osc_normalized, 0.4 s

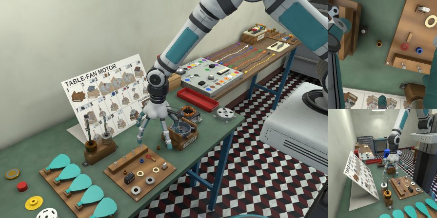R 545 232 103, 0 0 -100, 64 77 0, 154, tips 0 -83 147, 113 -37 129, 51 70 147, -51 70 147, -112 -36 129. Base. Camera 4 819 761, 54 -62 -57, -74 -68 4

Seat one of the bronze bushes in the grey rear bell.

[-0.003, -0.007, -0.022, 0.000, 0.000, 0.000, -0.61, 0.000, 0.036, -0.002, 0.000, 0.000, 0.000, -0.051, -0.065, 0.002, 0.046, -0.066, 0.002, 0.000, 0.000, 0.000, 0.000, 0.000, 0.000]
